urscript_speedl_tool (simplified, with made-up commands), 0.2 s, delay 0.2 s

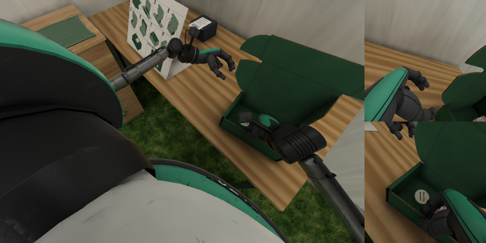R 208 465 181, -19 98 1, 50 8 86, 0, tips 15 39 124, 24 52 126, 6 50 124, -10 42 57, -22 42 51. L 154 403 419, 66 51 -55, -64 0 -77, 45, tips 15 -17 125, 23 -76 126, 7 -77 125, -10 -41 66, -21 -39 59. Base. Head 35 59. Camera 1308, -5 89 45, 100 5 0

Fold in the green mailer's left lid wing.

right: speedl(in_tool([-0.002, 0.000, 0.005, 0.00, 0.00, 0.00]), a=5)
right: rq_move(255)
right: set_thumb([0.000, 0.000, 0.000])
right: set_index([0.000, 0.000, 0.000])
right: set_middle([0.000, 0.000, 0.000])
right: set_ring([0.000, 0.000, 0.000])
right: set_little([0.000, 0.000, 0.000])
left: speedl(in_tool([0.024, -0.130, 0.063, 0.00, 0.09, -0.01]), a=5)
left: rq_move(136)
left: set_thumb([0.000, 0.000, 0.000])
left: set_index([0.000, 0.000, 0.000])
left: set_middle([0.000, 0.000, 0.000])
left: set_ring([0.000, 0.000, 0.000])
left: set_little([0.000, 0.000, 0.000])
set_base([0.000, 0.000, 0.00])
set_head([0.00, 0.00])
